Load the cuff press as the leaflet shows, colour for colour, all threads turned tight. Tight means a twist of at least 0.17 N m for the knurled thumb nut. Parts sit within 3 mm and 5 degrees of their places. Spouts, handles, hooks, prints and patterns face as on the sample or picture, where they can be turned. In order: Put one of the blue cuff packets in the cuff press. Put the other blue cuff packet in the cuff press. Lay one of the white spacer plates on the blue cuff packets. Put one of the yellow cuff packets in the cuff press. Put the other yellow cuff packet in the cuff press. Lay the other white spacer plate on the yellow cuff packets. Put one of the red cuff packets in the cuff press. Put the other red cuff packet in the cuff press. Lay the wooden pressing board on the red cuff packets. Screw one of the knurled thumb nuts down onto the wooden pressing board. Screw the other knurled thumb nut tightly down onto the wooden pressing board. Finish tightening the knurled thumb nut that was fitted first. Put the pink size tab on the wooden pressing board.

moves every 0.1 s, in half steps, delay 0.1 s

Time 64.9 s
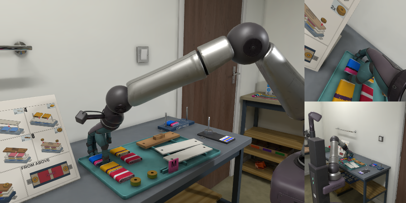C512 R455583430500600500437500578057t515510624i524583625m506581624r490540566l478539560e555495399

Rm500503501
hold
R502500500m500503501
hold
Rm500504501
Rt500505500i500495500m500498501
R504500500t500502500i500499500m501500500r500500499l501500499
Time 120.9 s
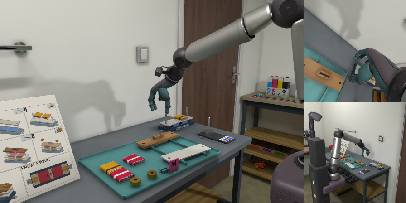C512 R504557484505600504432500573058t515510624i524583625m506583625r490540566l478540559e590471416

R437504391498502502500
R437504391
R440506390498502502500
R438506389
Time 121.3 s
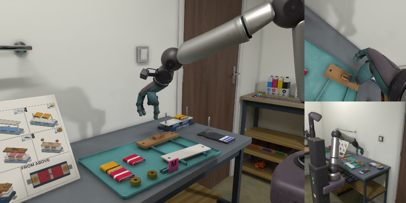C512 R492558464504600503433500574058t515510624i524583625m506583625r490540566l478540559e586472409

R437506391498502504500
R437508391
R439510392498502504500
R439514392
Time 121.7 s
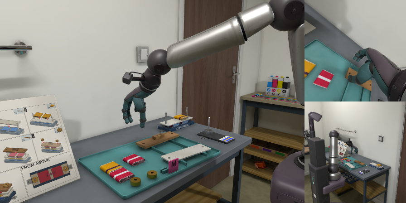C512 R481559445502600502434500575058t515510624i524583625m506583625r490540566l478540559e580475402

R439524394496502502500
R441534398
R448548408498502504500
R457558423498502504500
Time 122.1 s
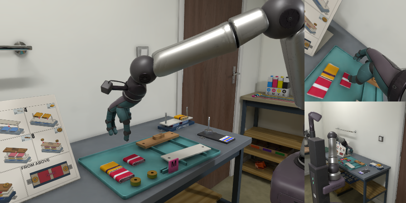C512 R470565426501600501435500576058t515510624i524583625m506583625r490540566l478540559e572481395

R472558446
R484550469
R495530488
hold
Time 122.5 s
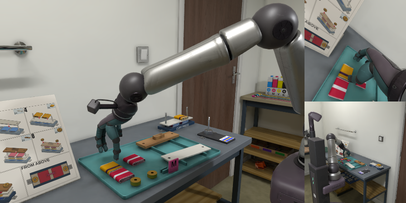C512 R466575419500600500435500576058t515510624i524583625m506583625r490540566l478540559e566486391

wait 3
R502498500
hold
hold
R504516494500496502500
R507530490502492502500
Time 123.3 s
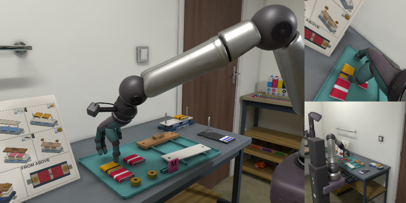C512 R466576419500600500435500576058t515510624i524583625m506583625r490540566l478540559e566486391

R507532490508492507500
R504518496509496509500
R500506504
R493504512504500504500
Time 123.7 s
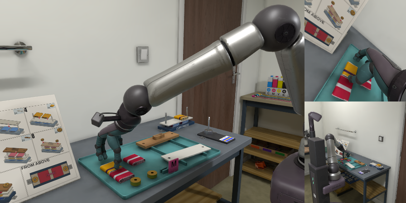C512 R466579418496600504432495573059t515510624i524583625m506583625r490540566l478540559e566487388

R487506517500500500500t501501501
R487506519496500496500
R493506512492500493500
R502510502491500491500t501503500
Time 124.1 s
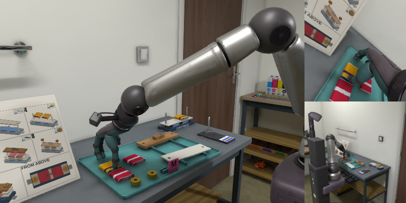C512 R464580420498600502432497573060t515508625i524583625m506583625r490540566l478540559e564488391

R508512495t501504500
R511514491498500498500
R509516493
R506516496
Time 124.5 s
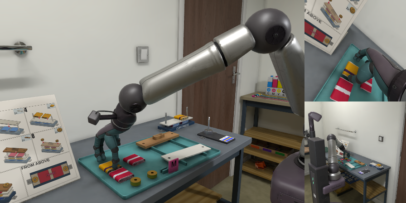C512 R465581418501600499432501573059t514509624i524583625m506583625r490540566l478540559e564488392

hold
R502510504t501504500
R502502502502500502500
Rt500505500
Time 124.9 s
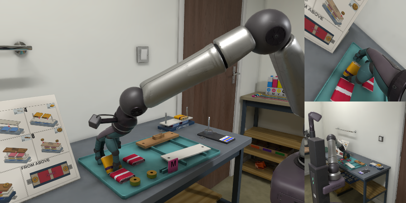C512 R465583419501600499432501573059t515509624i524583625m506583625r490540566l478540559e563488391

hold
hold
hold
hold
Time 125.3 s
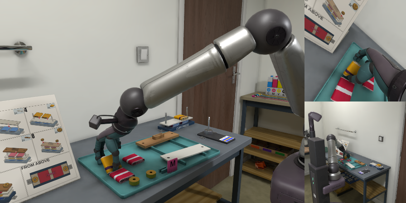C512 R465583419500600500432500573056t515513624i524583625m506583625r490540566l478540559e563488391

Rt500501500
Rt500498500
Rm500500501
R502498500t500498500
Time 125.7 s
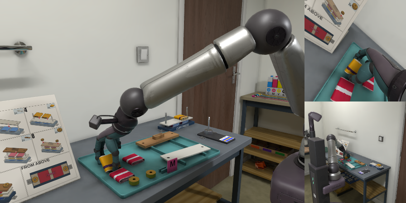C512 R465583419500600500432500573056t515512624i524583625m506583625r490540566l478540559e563488391

R504496498
R504494496
R504494496
R504494498
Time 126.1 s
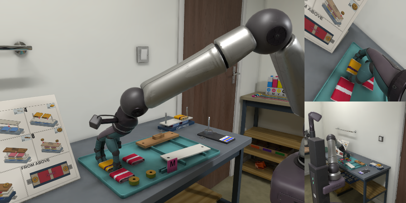C512 R465582419500600500432500573057t515511624i524583625m506583626r490540566l478540559e564488391

hold
R502496500
hold
hold
